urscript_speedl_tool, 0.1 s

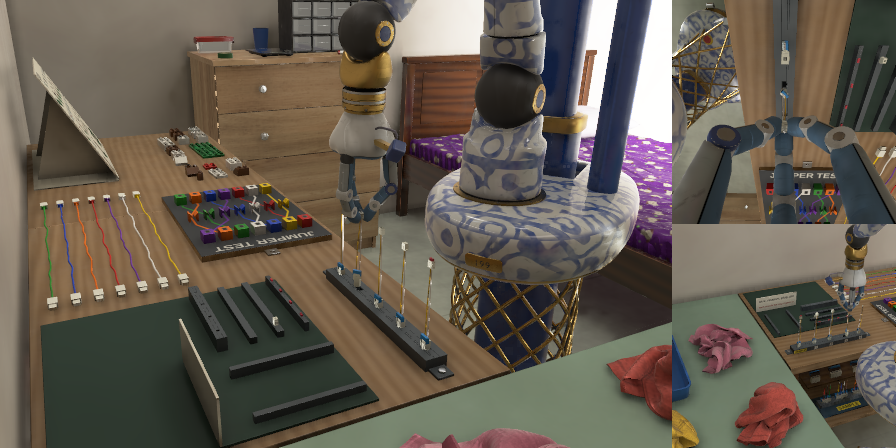R 37 294 823, -1 100 4, -100 -1 7, 0, tips 0 -10 146, 8 6 146, -5 3 145. Camera 430, 0 36 93, 100 -1 0

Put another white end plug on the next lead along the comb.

speedl(in_tool([0.001, -0.001, -0.004, 0.04, 0.05, 0.26]), a=5)
rq_move(255)
set_thumb([0.000, 0.000, 0.000])
set_index([0.000, 0.000, 0.000])
set_middle([-0.010, 0.006, 0.010])
